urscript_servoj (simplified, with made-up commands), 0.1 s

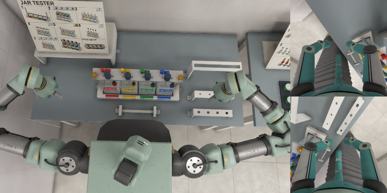R joints 104 81 -93 129 -121 118 8, 332 -383 299, 0 1 -100, -100 -2 0, 32, tips 0 -23 146, 21 12 147, -21 12 147. L joints 115 82 -105 129 -120 117 7, 329 391 301, 0 -1 -100, 100 -2 0, 47, tips 0 31 147, 27 -16 147, -27 -16 147. Torso joints 416. Base. Camera 80 -44 1283, 24 0 -97, 3 -100 0
right: servoj([1.8135, 1.4123, -1.6300, 2.2568, -2.1200, 2.0652, 0.1349])
right: rq_move(198)
right: set_thumb([0.000, -0.023, 0.146])
right: set_index([0.021, 0.012, 0.147])
right: set_middle([-0.021, 0.012, 0.147])
left: servoj([2.0089, 1.4334, -1.8347, 2.2494, -2.0983, 2.0368, 0.1179])
left: rq_move(171)
left: set_thumb([0.000, 0.031, 0.147])
left: set_index([0.027, -0.016, 0.147])
left: set_middle([-0.027, -0.016, 0.147])
set_torso([0.416])
set_base([0.000, 0.000, 0.0000])

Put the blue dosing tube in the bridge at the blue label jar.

right: servoj([1.8163, 1.4294, -1.6311, 2.2530, -2.1304, 2.0807, 0.1280])
right: set_thumb([0.000, -0.024, 0.146])
left: servoj([2.0076, 1.4313, -1.8356, 2.2464, -2.0986, 2.0355, 0.1174])
left: rq_move(170)
set_base([0.000, 0.000, -0.0004])
